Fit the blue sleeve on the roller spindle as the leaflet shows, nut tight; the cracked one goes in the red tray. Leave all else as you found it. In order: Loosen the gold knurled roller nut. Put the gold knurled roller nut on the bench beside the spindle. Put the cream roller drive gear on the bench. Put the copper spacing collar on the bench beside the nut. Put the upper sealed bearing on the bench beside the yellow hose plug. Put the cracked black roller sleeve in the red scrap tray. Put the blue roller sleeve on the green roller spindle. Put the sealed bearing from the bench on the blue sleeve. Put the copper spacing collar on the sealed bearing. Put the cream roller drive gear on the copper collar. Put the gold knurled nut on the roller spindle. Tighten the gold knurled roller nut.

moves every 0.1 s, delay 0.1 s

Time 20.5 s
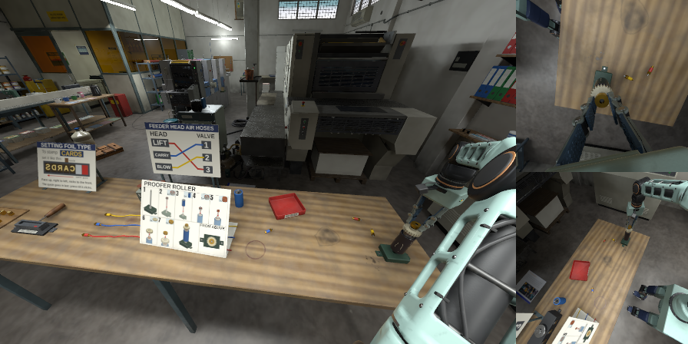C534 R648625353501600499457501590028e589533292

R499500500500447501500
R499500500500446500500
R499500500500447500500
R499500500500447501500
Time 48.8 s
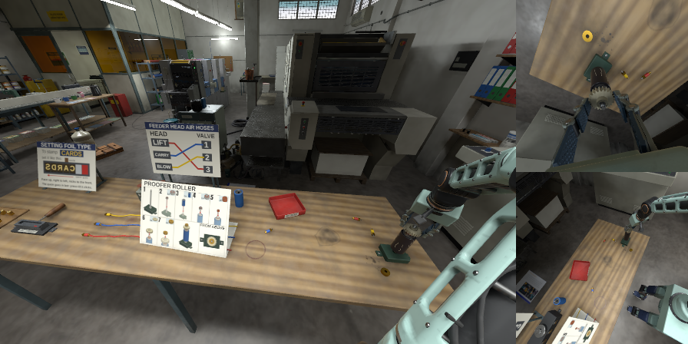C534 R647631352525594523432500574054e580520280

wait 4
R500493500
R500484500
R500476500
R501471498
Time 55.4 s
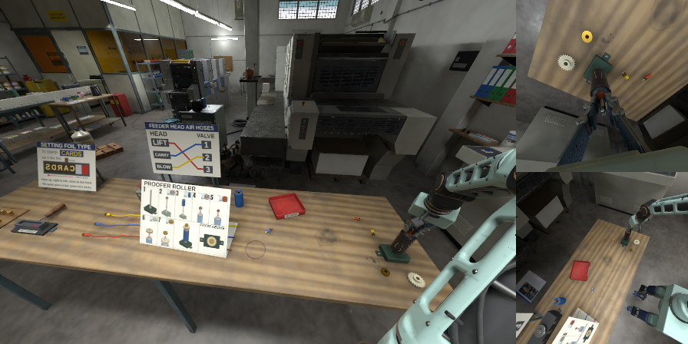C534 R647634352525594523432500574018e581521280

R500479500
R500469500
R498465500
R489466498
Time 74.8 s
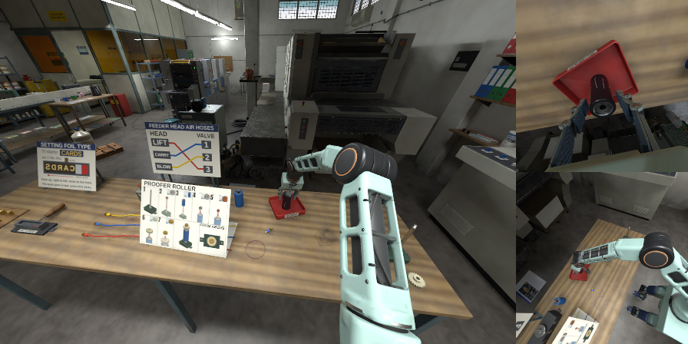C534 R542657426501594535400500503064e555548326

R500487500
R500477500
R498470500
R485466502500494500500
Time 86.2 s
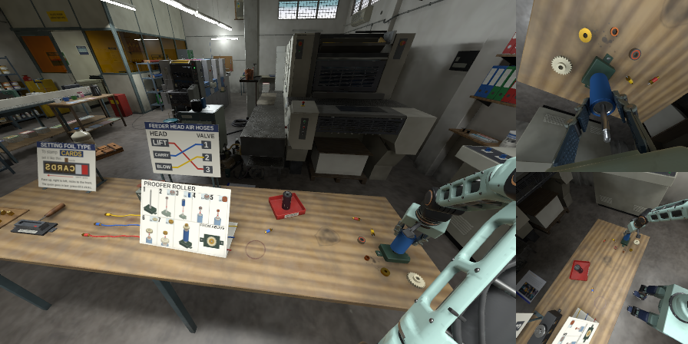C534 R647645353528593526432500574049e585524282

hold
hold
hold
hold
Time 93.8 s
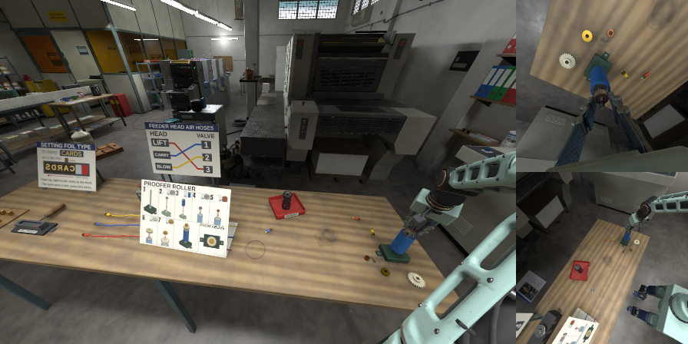C534 R647632353526594523433500574030e582521278

R499508501
R499507501
R499505501
hold
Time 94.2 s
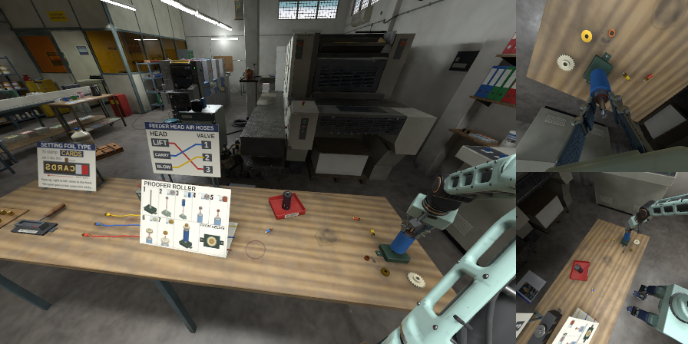C534 R647636353526594523433500574030e584522279

hold
R500500500500500500500
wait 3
R500500501500500500515
hold
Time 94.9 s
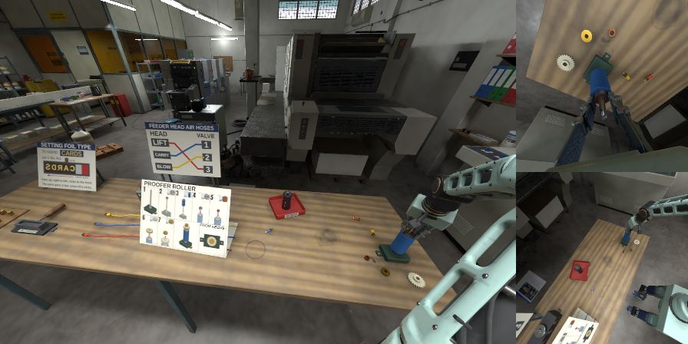C534 R647636353526594523433500574030e583522279

hold
hold
hold
hold
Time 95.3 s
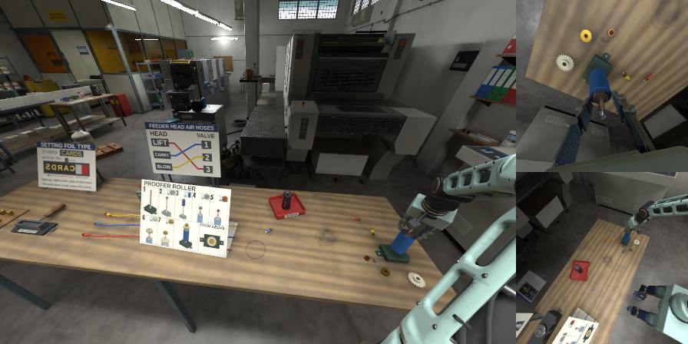C534 R647636353526594523433500574045e583522280

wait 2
R500493500
R499485500500499501500
R499472500
R497462500500500500497
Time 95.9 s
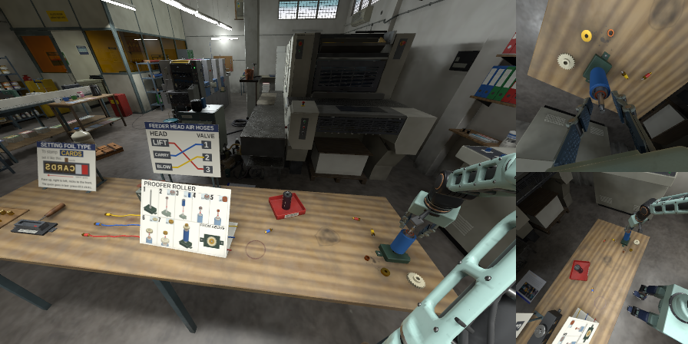C534 R647632353525594523432500574045e583521278

R487457499
R474462497500500500494
R460480494
R450500492500500501497
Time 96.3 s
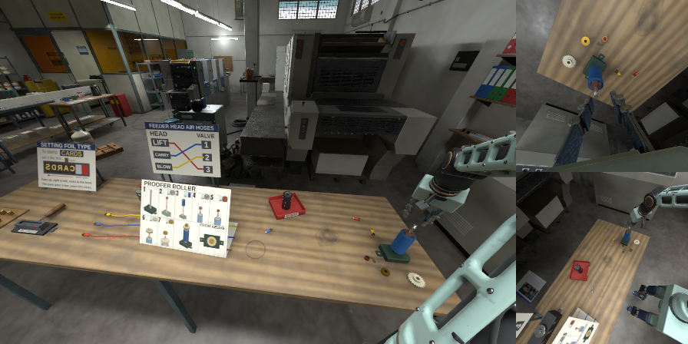C534 R639615352526594524432500574039e574514273

R451519493
R458533494
R472544496499500500500
R484552498
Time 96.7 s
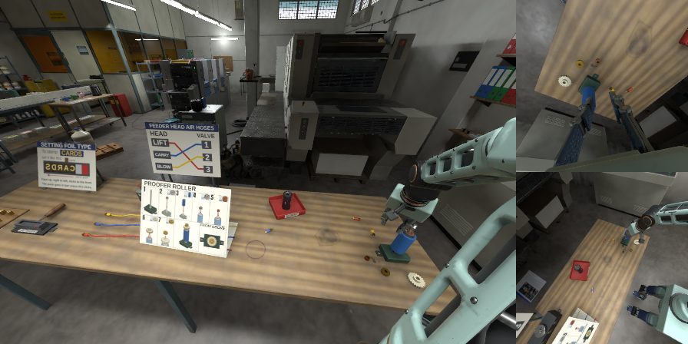C534 R620625349526594524432500574036e563509271

R493556499e520515525
R499555499
R500554499
R499551500
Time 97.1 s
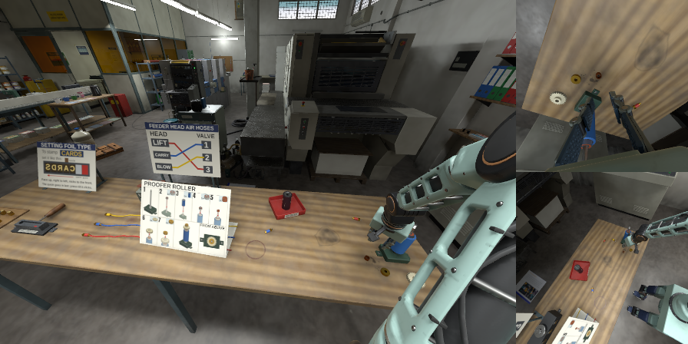C534 R617650349525594523432500574036e569515282

R500539500
R501525500
R501511500
R501503500500501500500
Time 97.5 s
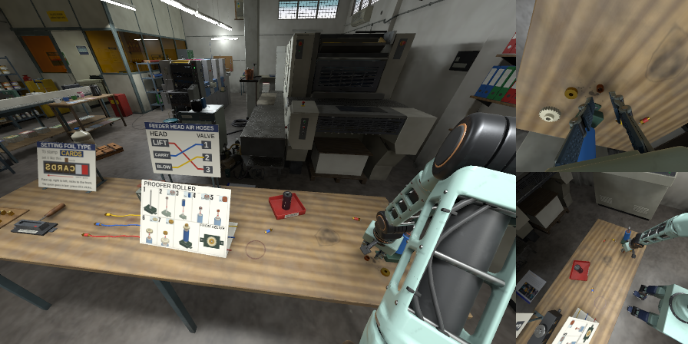C534 R617665349525594523432500573036e572523295

hold
hold
R500509500
R500518500
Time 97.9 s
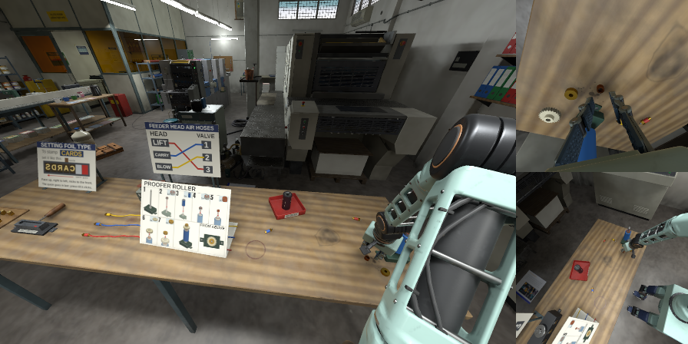C534 R617665349525594523433500574036e572524296

R500521500
R500518500
R500511500
hold
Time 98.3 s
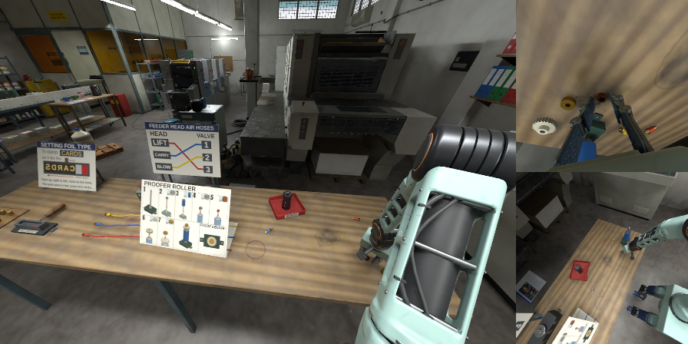C534 R617674349525594523433500574036e573529303

hold
R500500499500500500464
R500500500
hold
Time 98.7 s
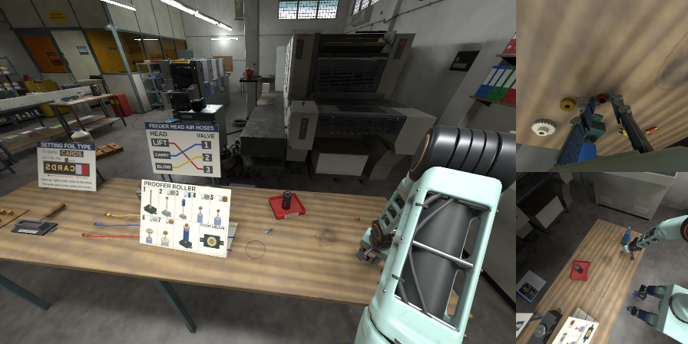C534 R617674349525594523433500574031e572530304

hold
hold
hold
hold
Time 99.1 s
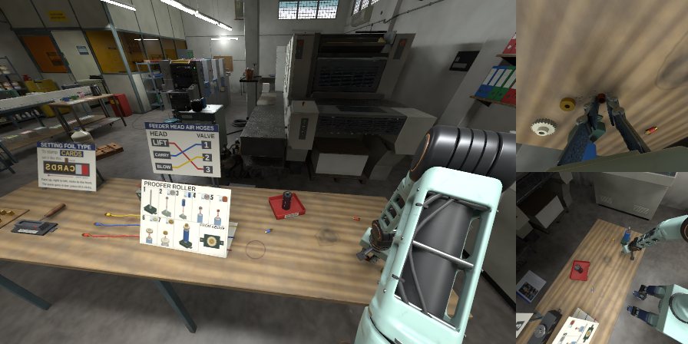C534 R617674349525594523433500574018e572530304

hold
R500492500
R500482500
R500467500
R500455500
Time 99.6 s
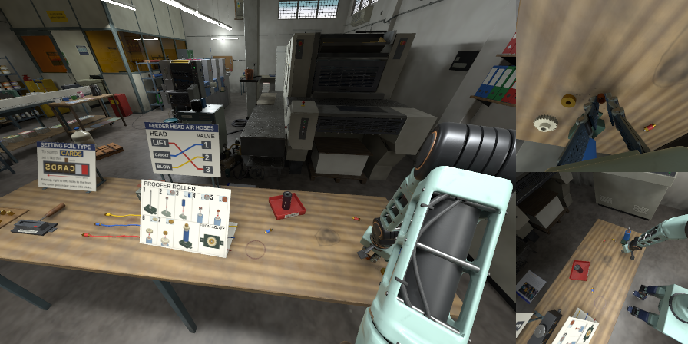C534 R617670349526594523433500574018e572527300

R500448500
R500447500
R501447501
R503446501
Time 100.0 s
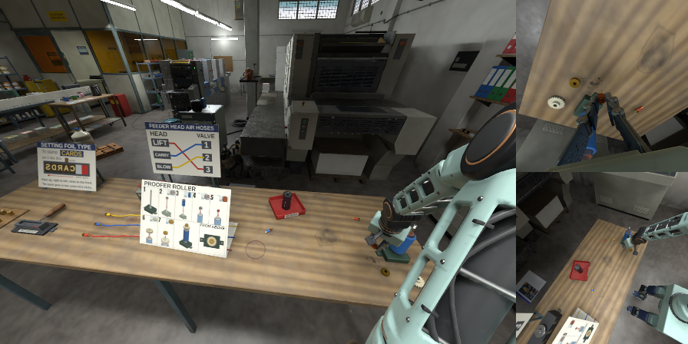C534 R617649349526594523433500574018e569516284

R510448502
R520452503
R532462505
R542471506e519506495
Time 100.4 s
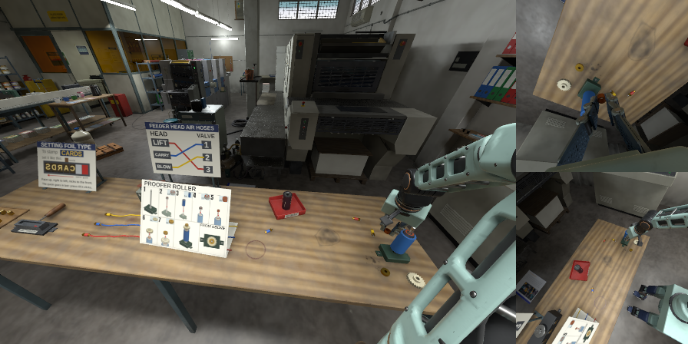C534 R622626349526594523433500574018e565510273

R548484507
R548493506
R537499506
R524500503
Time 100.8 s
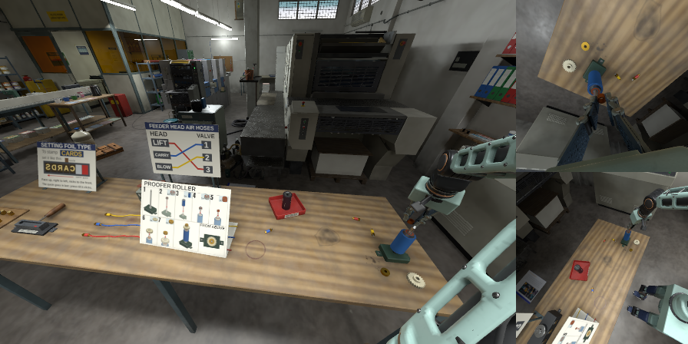C534 R641618352525594523433500574018e575515273

R511500501
hold
hold
hold
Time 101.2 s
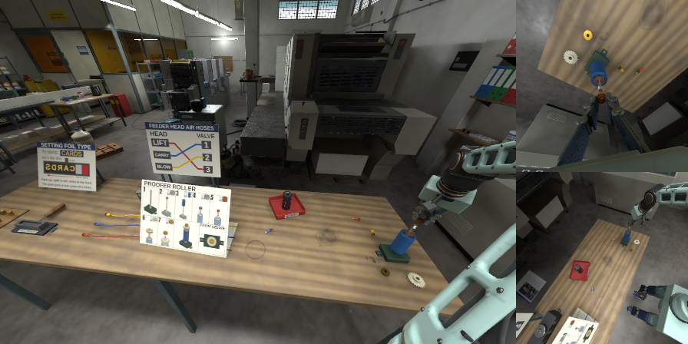C534 R648618352525594523433500574018e579517274

R499506500
R499513500
R500516500
R501515500
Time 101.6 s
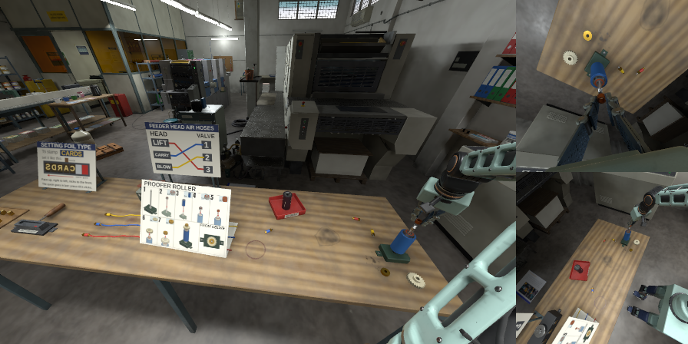C534 R647620352525594523433500574018e579518274

R500517500
R500519500
R500519500
R500518499
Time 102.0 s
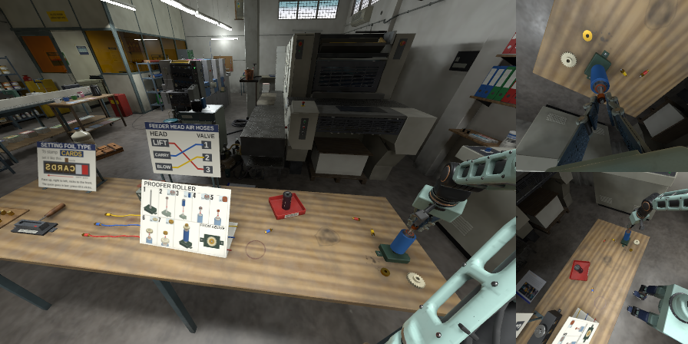C534 R647628352526594523433500574018e581520276

R500514499
R500509500
R500504500
hold
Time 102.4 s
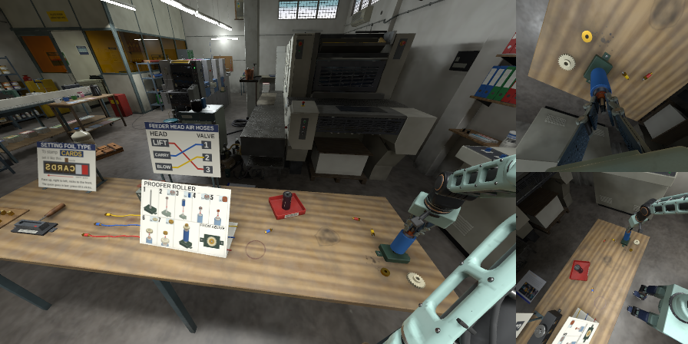C534 R647634352525594523433500574018e583521278

hold
R500501500500499500514
hold
R500501500500500500500
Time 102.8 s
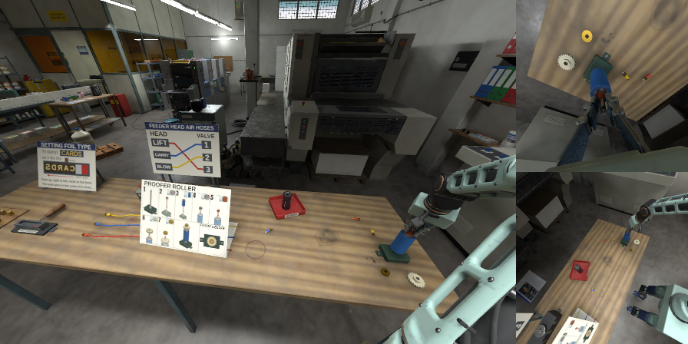C534 R647635352525594523432500574021e584522278

R500500500
hold
hold
R500494500
R500486500
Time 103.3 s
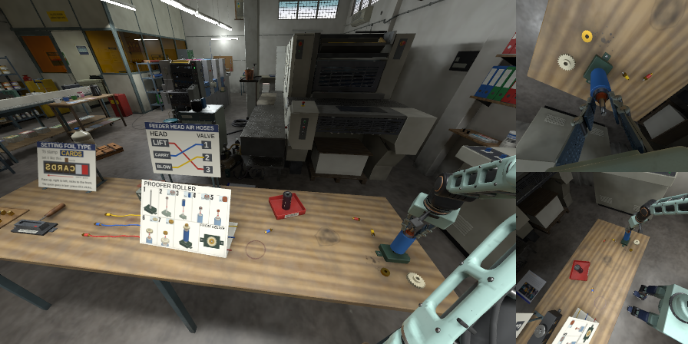C534 R647635352525594523432500574032e584522278

R500475500
R500467498500500500510
R502462488
R505464476500500500525
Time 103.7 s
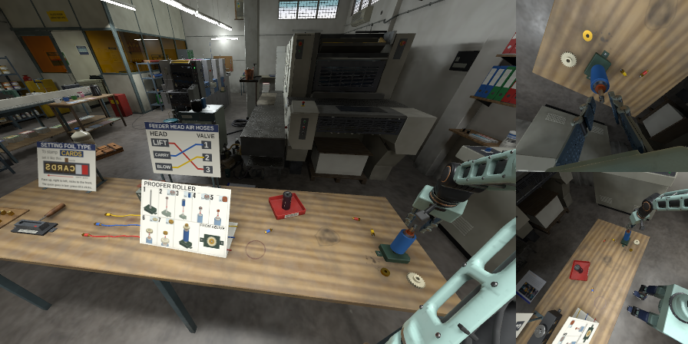C534 R647625352526594523432500574034e580518275

R508480462e490488473
R509501453500500500523
R509521455
R507535465500500501505
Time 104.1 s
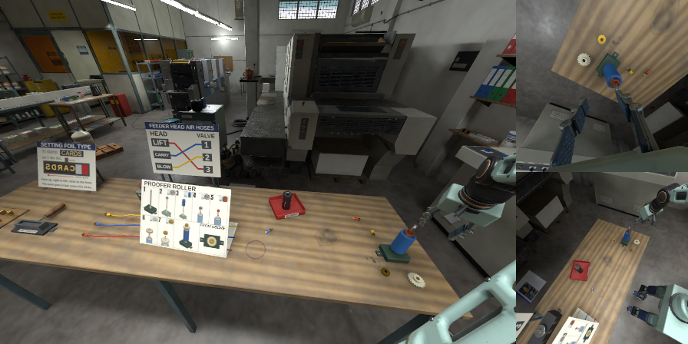C534 R650616337526594523433500574068e575513265

R504547479
R502552491
R500555497
R500554500
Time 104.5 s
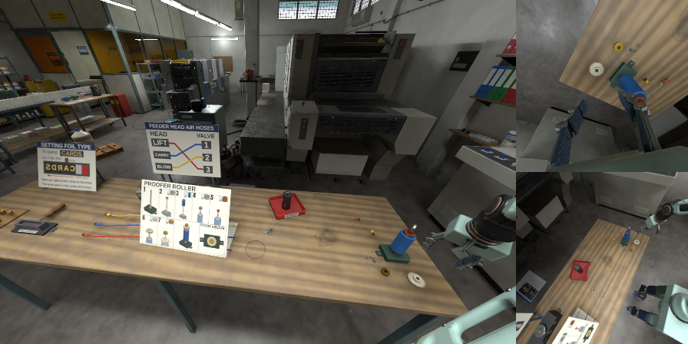C534 R652635326525594524432499574073e582516263

R500552500
R500550500
R500538500
R500523500
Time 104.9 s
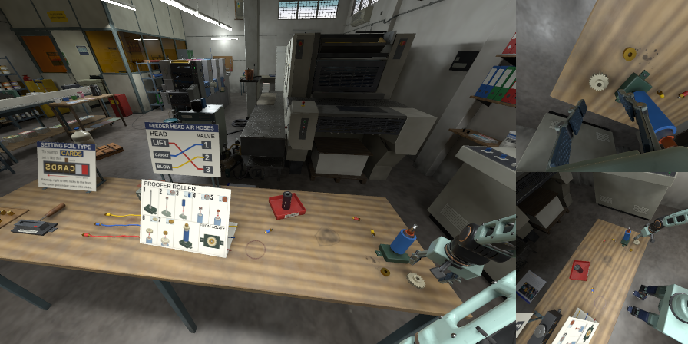C534 R652658326525594524432499574073e592526271

R499511499
hold
R500500500
hold
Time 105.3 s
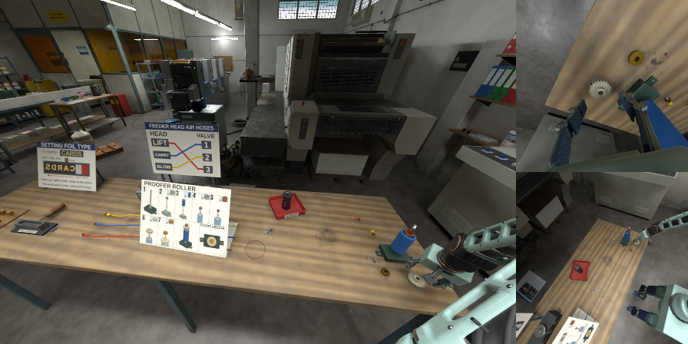C534 R652665326525594524432500574073e595529274

R500501500
R500509500
R500517500
R501520500
R500518500
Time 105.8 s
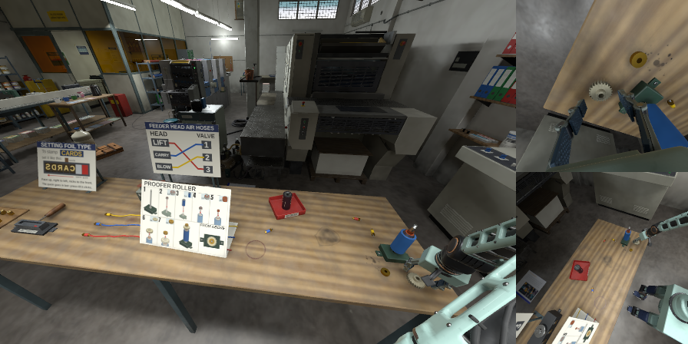C534 R652669326525594524432499574072e597531275

R500511500
hold
hold
R500500500500500499460
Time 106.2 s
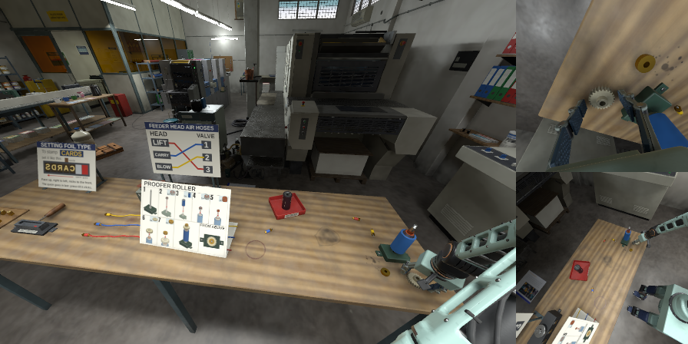C534 R652674326525594524432499574073e599534277

R500500500500500499460
R500500500500500500460
R500500499500501501460
R500500500500500500460
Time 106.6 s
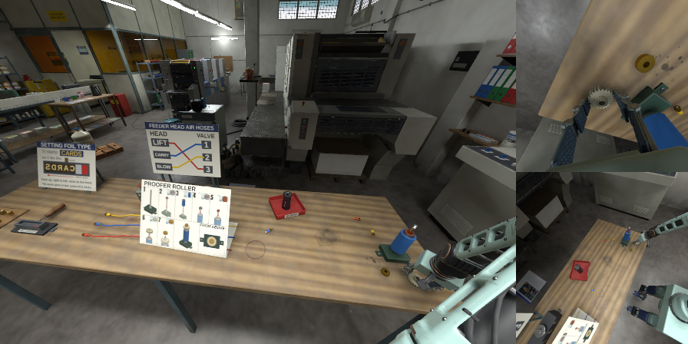C534 R652674326526594524432500574054e598534278

R500500500500500500490
R500500500500500500490
R500500500500500500490
hold
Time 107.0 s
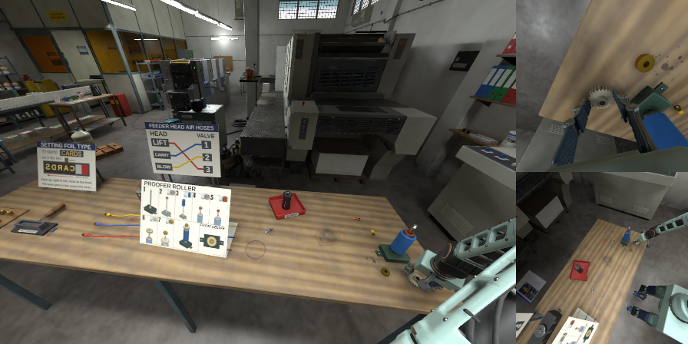C534 R652674326526594524433500574054e598534278

hold
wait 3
R500493500
R500483500
R500468500
